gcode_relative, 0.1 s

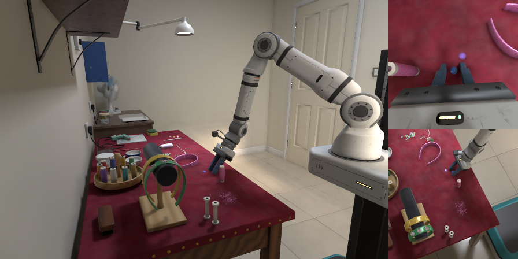R 437 -376 16, 58 0 -81, 0 -100 0, 32. Camera 861 532 434, -34 -91 -22, -94 35 -2

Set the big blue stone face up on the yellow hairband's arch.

G91 G1 X0.0 Y0.0 Z0.0 A0.0 B0.0 C0.0 S11.9
